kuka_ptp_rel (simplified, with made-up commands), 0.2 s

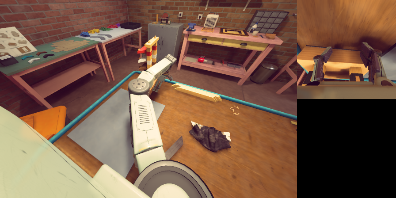R joints -46 93 92 55 104 97 68, 840 298 31, -9 32 -94, -96 -26 0, 81. Torso joints 610. Base. Head 29 46. Camera 227 38 561, 61 33 -72, 48 -88 0

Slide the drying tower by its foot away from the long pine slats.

GRIP(79.9)
